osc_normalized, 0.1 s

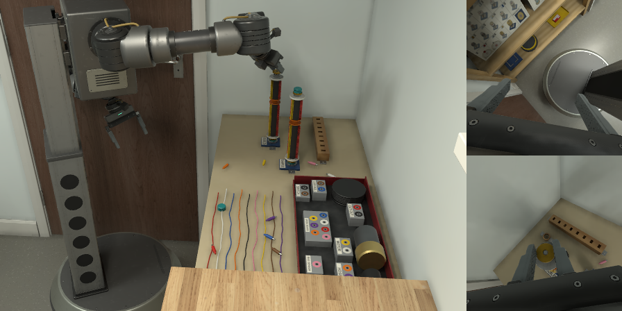R 666 -50 1089, 64 32 -69, 44 -90 0, 28. L 134 106 808, 30 -34 -89, -95 -18 -25, 110. Base. Camera -96 -1647 1814, 30 79 -53, 94 -34 1

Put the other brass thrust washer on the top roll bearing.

[0.000, 0.004, -0.024, 0.000, 0.000, 0.000, 0.57, 0.000, 0.000, 0.000, 0.000, 0.000, 0.000, -1.00, 0.000, 0.000, 0.000]
